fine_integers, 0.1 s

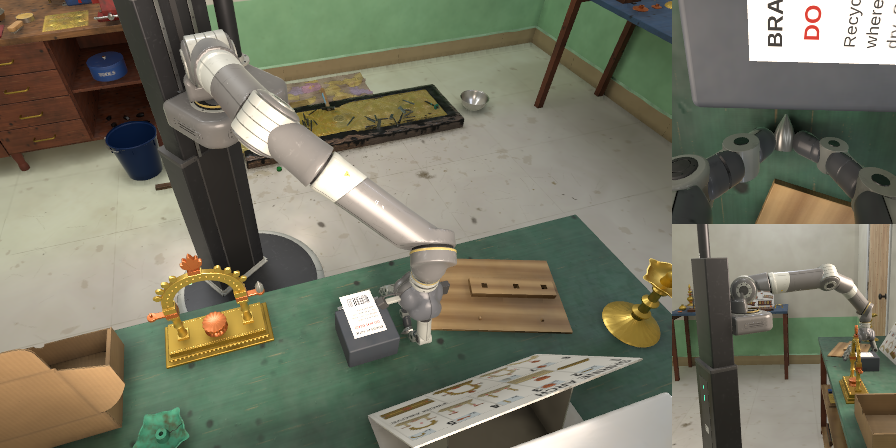R 748 -63 25, -2 -5 -100, -83 56 -1, 13, tips 0 -19 175, 30 112 167, 0 17 177, -30 113 166. Base. Camera 978 -591 960, -45 52 -72, 76 65 -1
74805,-6314,2500,14575,-27393,530,1303,0,-1916,17494,3035,11222,16661,0,1717,17720,-3034,11305,16630,0,0,0

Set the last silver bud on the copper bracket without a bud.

74801,-6243,3188,14572,-27394,510,0,0,-968,17116,3034,10416,17157,0,228,17133,-3034,10492,17129,-1,-1,-4
